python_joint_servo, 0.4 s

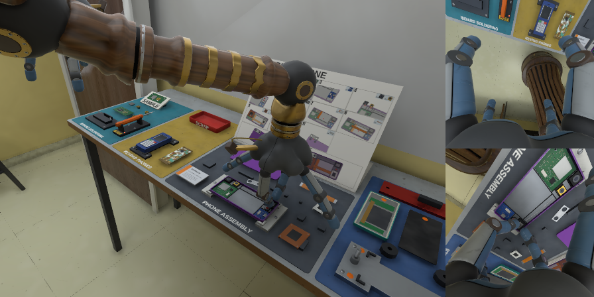R joints -69 49 123 106 -40 -77 -32, 479 -258 35, 0 0 -100, 92 -39 0, 9, tips 0 -14 179, 146 0 157, 0 15 179, -146 0 157. L joints 72 38 -89 123 43 -116 168, 523 267 269, 0 0 -100, 61 -79 0, 195, tips 0 110 179, 110 0 179, 0 -110 179, -110 0 179. Torso joints 576. Camera -20 -267 469, 82 23 -53, 29 -96 3
right.servo_j([-1.209, 0.857, 2.153, 1.844, -0.698, -1.343, -0.557])
right.gripper.move(0.009)
right.move_thumb(0.000, -0.014, 0.179)
right.move_index(0.146, 0.000, 0.157)
right.move_middle(0.000, 0.015, 0.179)
right.move_ring(-0.146, 0.000, 0.157)
left.servo_j([1.252, 0.667, -1.561, 2.151, 0.759, -2.020, 2.929])
left.gripper.move(0.195)
left.move_thumb(0.000, 0.110, 0.179)
left.move_index(0.110, 0.000, 0.179)
left.move_middle(0.000, -0.110, 0.179)
left.move_ring(-0.110, 0.000, 0.179)
torso.move(0.576)

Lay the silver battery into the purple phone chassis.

right.servo_j([-1.235, 0.888, 2.144, 1.864, -0.726, -1.345, -0.533])
right.move_index(0.146, 0.000, 0.158)
right.move_middle(0.000, 0.014, 0.179)
left.servo_j([1.253, 0.667, -1.561, 2.151, 0.759, -2.019, 2.928])
